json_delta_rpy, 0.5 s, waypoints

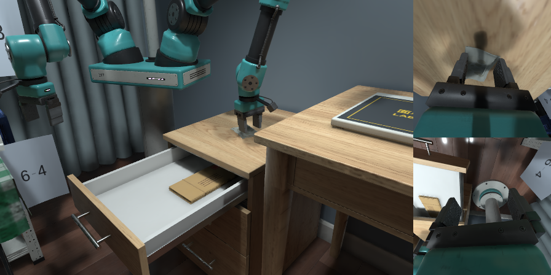R 585 20 751, 0 0 -100, 0 -100 0, 94. L 169 522 640, -6 4 -100, 81 -58 -8, 52. Camera 1087 784 1011, -83 -39 -40, -42 91 -3

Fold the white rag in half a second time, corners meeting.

{"right": {"position": {"x": 0.0, "y": 0.0, "z": 0.1}}, "left": {"position": {"x": -12.8, "y": -8.6, "z": 18.8}, "rotation": {"roll": -0.5, "pitch": -2.0, "yaw": 37.0}}}
